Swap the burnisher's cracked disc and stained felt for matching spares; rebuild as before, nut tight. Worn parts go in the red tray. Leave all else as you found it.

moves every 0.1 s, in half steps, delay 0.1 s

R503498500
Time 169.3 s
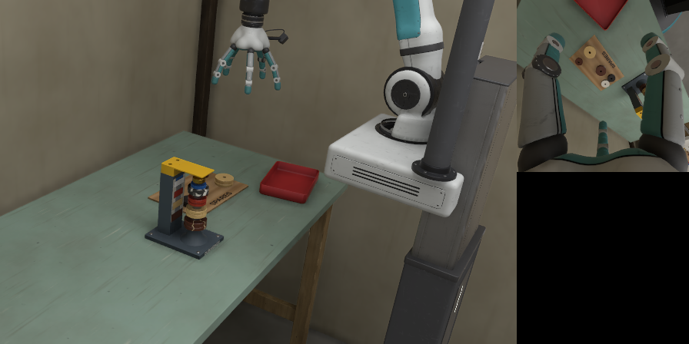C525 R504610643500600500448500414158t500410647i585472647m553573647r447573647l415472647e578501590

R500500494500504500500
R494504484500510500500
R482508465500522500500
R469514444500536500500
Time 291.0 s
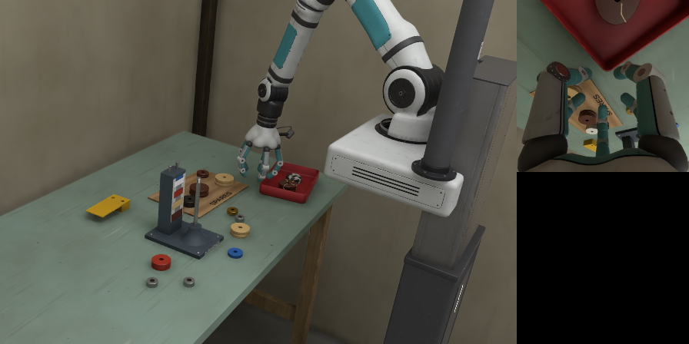C525 R517680646492600498471495404063t500460647i538488647m524532647r477532647l462488647e554525619

R404506452515444505500
R405506454515444505500
R413508457514448504500
R426510462513456502500
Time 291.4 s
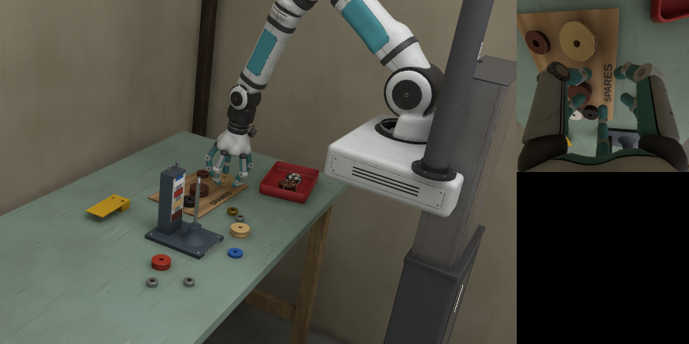C525 R495682635489599506514507401063t500460647i538488647m524532647r477532647l462488647e543528609

R450512475508470500500
R475514487504484502500
R493510495501494501500
hold
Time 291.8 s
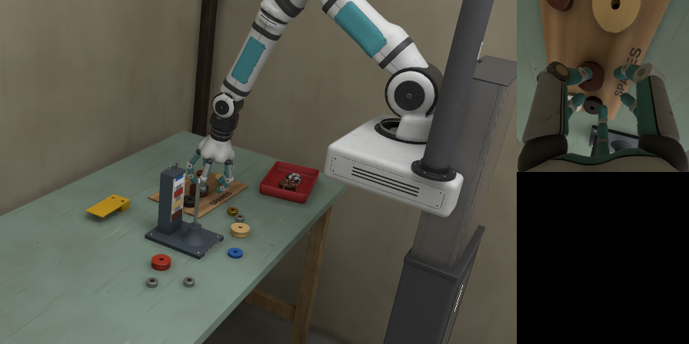C525 R485685630487599509533512406063t500460647i538488647m524532647r477532647l462488647e537533605

R503498500
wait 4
R504498502
hold
R503498503
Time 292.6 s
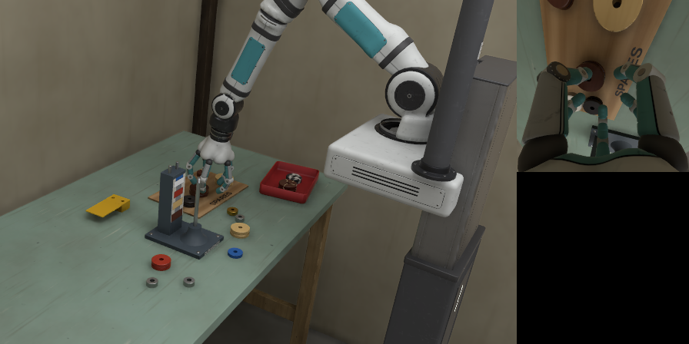C525 R485685630487599509533513406063t500460647i538488647m524532647r477532647l462488647e536533605

hold
hold
Rt500494500i498501501m498498501r502498501l497499500
Rt500492501l495498501
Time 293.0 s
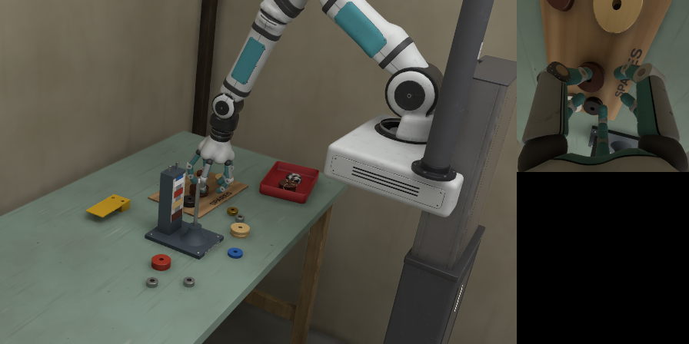C525 R485685631487599509533513406063t500460647i538488647m524532647r477532647l462488647e536533605

Rt500492501
Rt500492501i497501501m499498501r502498501l495498501
Rt500493500i497501500m499498501r502497500l496499500
Rt500494500i496501500l496499500
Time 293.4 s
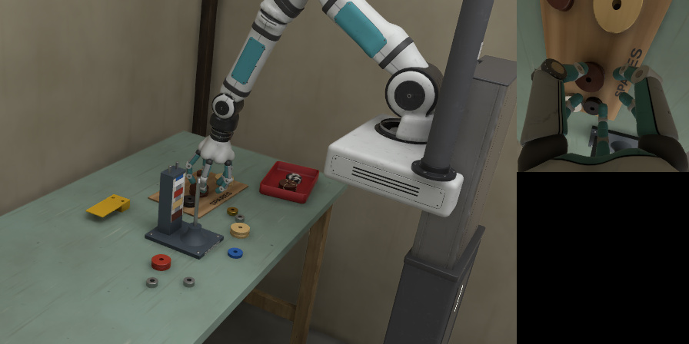C525 R485685631487599509533513406066t500450648i536489649m522530648r479530648l457486648e536533605

Rt500494500i495501499m499498501r502496499l496499500
Rt500494499m498498500r502496499l496499500
Rt500494499i496501499m498498500r502497499l496499500
R503498500t500495499i496501499m498498501r502497500l496499500
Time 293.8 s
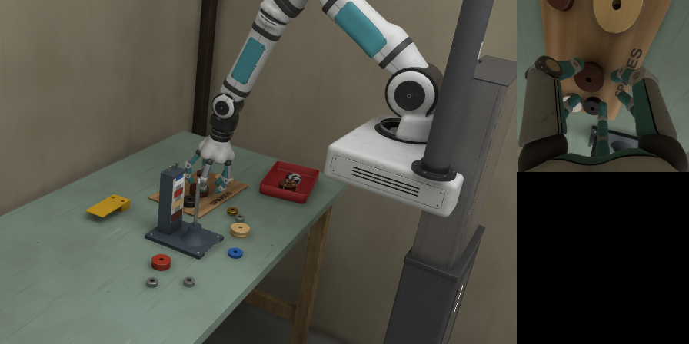C525 R485685631487599509533513406066t500443647i531490648m520528649r481526648l453485648e536533605

Rr502497500
Ri496501500m499498501r502497500l497499500
R503500500i497501499m494492501r502498499l491497499
R503516500
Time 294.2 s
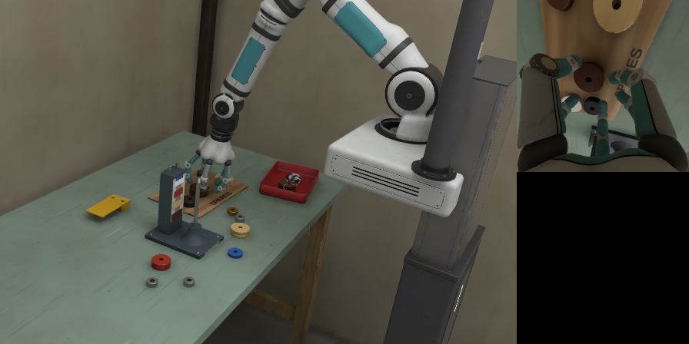C525 R485685631487599509533513406065t500439647i527491647m519526650r483523647l449484648e536533605

R501532501m494492500
R501534501m493490498
R503528500m492489497
R503516500m492489496
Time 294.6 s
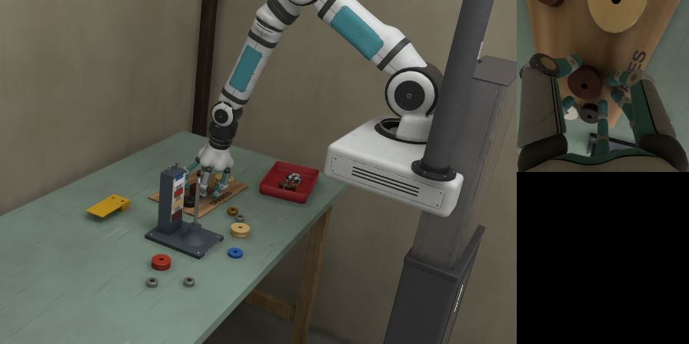C525 R485692631487599509533512406056t500439647i526491646m512516650r484522647l442481647e534537606

Rm494491497
Rm493491496
Rm496494498
Rt500510500m497496497l508502500
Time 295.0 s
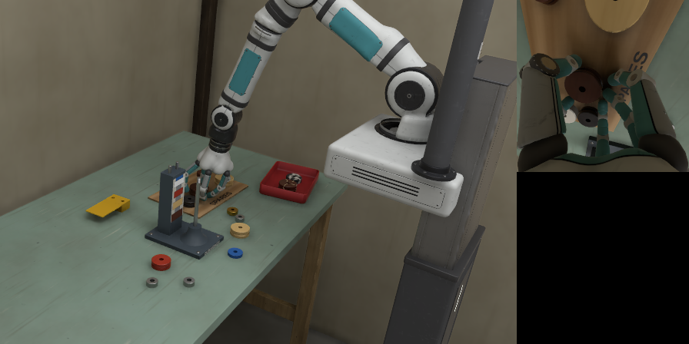C525 R485693631487599509533513406046t500439647i526491646m503504646r484522646l442481647e533539606

Rm500500498
hold
Rt500507499l505502499
Rt500508499m501501500l508502499
